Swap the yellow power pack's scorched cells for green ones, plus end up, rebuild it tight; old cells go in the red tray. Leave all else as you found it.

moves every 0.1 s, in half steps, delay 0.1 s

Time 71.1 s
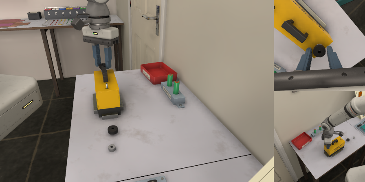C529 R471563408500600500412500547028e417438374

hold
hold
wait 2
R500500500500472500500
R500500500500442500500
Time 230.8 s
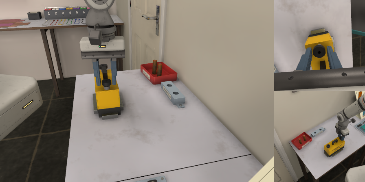C529 R478564377500600500405500469033e418436362

R500500500500382500500
R500500500500380500500
R500500500501380502500
R500500500501382502500
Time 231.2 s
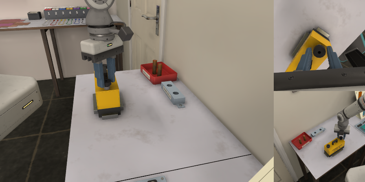C529 R478564377500600500459500409033e418436362

R500500500501382502500
R500498500502382499500
R500500500502382499500
R500500500500382500500
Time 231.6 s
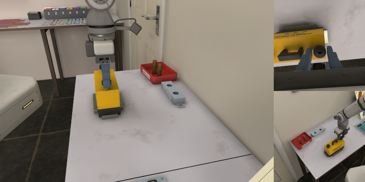C529 R478564377500600500540500408033e418436362

R500500500500380500500
R500500500500380500500
R499500498501382502500
R500500500501382502500
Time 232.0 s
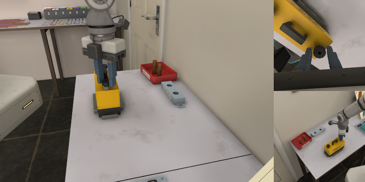C529 R478564377500600500595500468033e418436362

R500500500502382499500
R500498500502382499500
R500498500500382500500
R500500500500382500500
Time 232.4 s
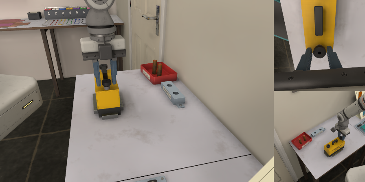C529 R478564377500600500588500548033e418436362

R500500500500384500500
R500500500503400501500
R500500500501422502500
R500500500500454500500
